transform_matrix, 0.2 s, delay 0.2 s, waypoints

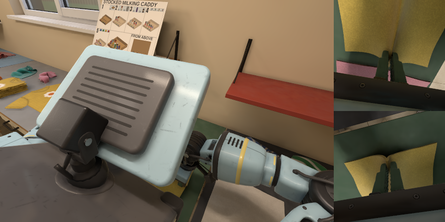R 399 -106 46, 0 7 -100, -100 -1 0, 6. L 398 105 47, 1 -8 -100, -100 0 -1, 6. Base. Camera 67 -205 607, 72 39 -57, 50 -86 5
right matrix: 0.009 -1.000 0.002 0.399 -0.997 -0.009 0.073 -0.106 -0.073 -0.002 -0.997 0.046; gripper: 0.006
left matrix: -0.004 -1.000 0.006 0.398 -0.997 0.003 -0.083 0.105 0.083 -0.007 -0.997 0.047; gripper: 0.006
base: 0.000 0.000 0.000

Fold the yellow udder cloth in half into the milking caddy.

right matrix: 0.012 -1.000 0.005 0.401 -0.998 -0.012 0.066 -0.106 -0.066 -0.006 -0.998 0.097; gripper: 0.007
left matrix: -0.013 -1.000 0.003 0.399 -0.997 0.013 -0.076 0.106 0.076 -0.004 -0.997 0.098; gripper: 0.007
